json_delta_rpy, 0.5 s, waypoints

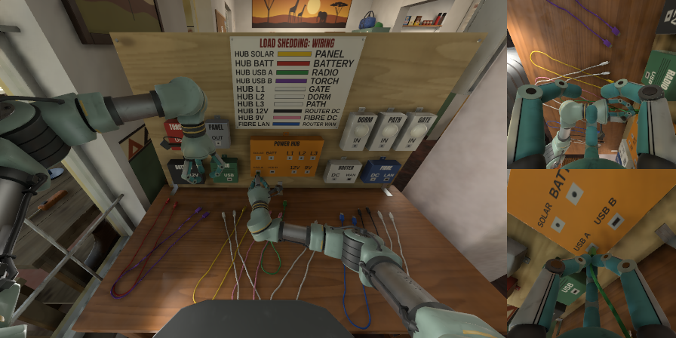R 683 -19 138, 100 2 3, 3 -13 -99, 1, tips 0 -9 146, 7 5 144, -6 5 146. L 533 158 269, 0 0 -100, 87 50 0, 32, tips 0 24 132, 21 -12 132, -21 -12 133. Base. Head 0 36. Camera 113 1 608, 81 0 -59, 0 -100 0

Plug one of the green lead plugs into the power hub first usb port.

{"right": {"position": {"x": 14.6, "y": -1.7, "z": 0.8}, "rotation": {"roll": 0.1, "pitch": 0.0, "yaw": -0.1}, "grip": 0.03, "thumb": {"thumb_x": 0.0, "thumb_y": 14.6, "thumb_z": -7.9}, "index": {"index_x": -15.8, "index_y": -9.2, "index_z": -10.9}, "middle": {"middle_x": 18.9, "middle_y": -12.1, "middle_z": -12.9}}, "left": {"position": {"x": 0.4, "y": 0.0, "z": -0.2}, "grip": 0.23, "thumb": {"thumb_x": 0.0, "thumb_y": -0.4, "thumb_z": -0.7}, "index": {"index_x": 0.5, "index_y": -0.3, "index_z": 0.7}, "middle": {"middle_x": 0.1, "middle_y": 0.0, "middle_z": 0.1}}, "base": {"forward": 0.1, "left": -0.2, "turn_left": 0.0}}
